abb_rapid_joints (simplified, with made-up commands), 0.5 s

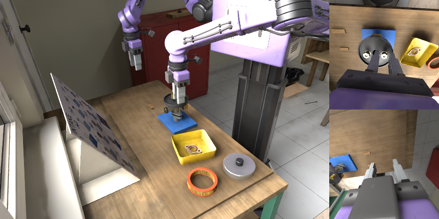R joints 167 44 -3 119 -37 -65 55, 419 -366 194, 0 0 -100, -27 -96 0, 50. L joints 110 2 64 87 90 79 -150, 450 -69 147, 0 0 -100, 40 91 0, 28. Torso joints 760. Base. Camera 1010 465 606, -56 -62 -55, -71 70 -6
T_ROB_R: MoveAbsJ [166.7,44.3,-3.0,119.2,-36.6,-64.8,55.5], v10, fine, tool0;
T_ROB_R: g_MoveTo 49.5;
T_ROB_L: MoveAbsJ [110.2,1.7,63.9,87.1,90.4,79.4,-150.3], v10, fine, tool0;
T_ROB_L: g_MoveTo 28.2;
Set_torso [760.3];
Set_base [0.0,0.0,0.0];

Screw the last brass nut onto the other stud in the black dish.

T_ROB_L: MoveAbsJ [110.1,1.6,64.0,86.9,90.3,79.7,-127.5], v10, fine, tool0;
T_ROB_L: g_MoveTo 23.2;
Set_base [0.2,0.0,0.0];
